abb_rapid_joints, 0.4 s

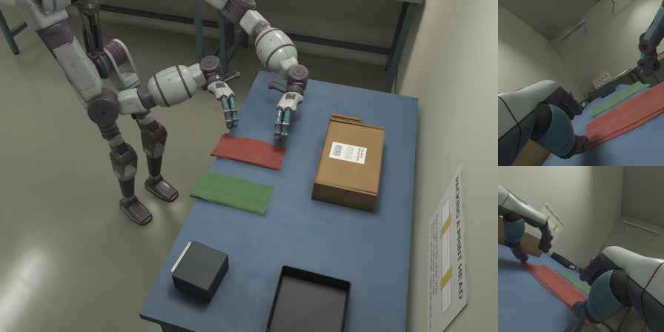R joints 28 -1 -56 95 -69 -97 78, 610 66 889, 55 -40 -73, 58 -46 68, 48, tips 22 46 153, 30 114 155, 6 115 155. L joints 55 38 -55 70 -38 39 87, 797 125 889, 30 -60 -74, -34 66 -67, 48, tips 21 -46 153, 30 -114 155, 6 -114 155. Torso joints 544. Base. Camera 1405 -814 1939, -43 53 -74, 78 62 0
T_ROB_R: MoveAbsJ [27.7,-0.8,-55.7,94.7,-68.7,-97.4,78.2], vmax, fine, tool0;
T_ROB_R: g_MoveTo 48.1;
T_ROB_R: Set_thumb [21.5,46.1,153.4];
T_ROB_R: Set_index [29.9,114.5,154.6];
T_ROB_R: Set_middle [5.8,114.7,154.7];
T_ROB_L: MoveAbsJ [54.7,38.4,-54.9,69.9,-38.2,39.2,86.8], vmax, fine, tool0;
T_ROB_L: g_MoveTo 47.8;
T_ROB_L: Set_thumb [20.7,-46.1,153.0];
T_ROB_L: Set_index [30.0,-114.3,154.5];
T_ROB_L: Set_middle [6.2,-114.4,154.5];
Set_torso [544.4];
Set_base [0.0,0.0,0.0];

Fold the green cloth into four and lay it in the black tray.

T_ROB_R: MoveAbsJ [28.5,-1.5,-57.1,94.3,-68.4,-99.0,78.1], vmax, fine, tool0;
T_ROB_R: g_MoveTo 47.9;
T_ROB_R: Set_thumb [21.4,46.6,152.8];
T_ROB_R: Set_index [29.7,114.5,155.1];
T_ROB_R: Set_middle [5.8,114.4,154.8];
T_ROB_L: MoveAbsJ [54.3,39.6,-54.6,70.6,-37.8,39.8,86.9], vmax, fine, tool0;
T_ROB_L: g_MoveTo 48.1;
T_ROB_L: Set_thumb [20.7,-46.3,152.9];
T_ROB_L: Set_index [30.3,-115.1,154.6];
T_ROB_L: Set_middle [6.3,-114.6,154.5];
Set_base [0.0,-0.1,0.0];
